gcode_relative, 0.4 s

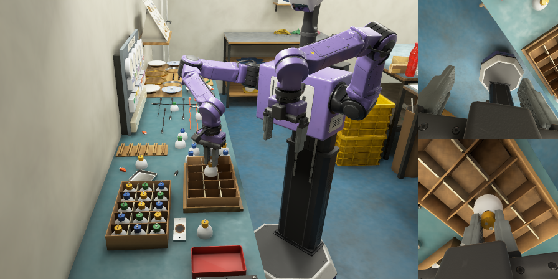R 482 -89 114, 0 0 -100, -31 95 0, 21. L 536 243 338, 0 0 -100, 0 -100 0, 94. Base. Camera 1312 730 778, -63 -64 -44, -71 70 1

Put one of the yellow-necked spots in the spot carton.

T1 G91 G1 X0.2 Y0.0 Z-32.8 A0.0 B0.0 C0.0 S17.1
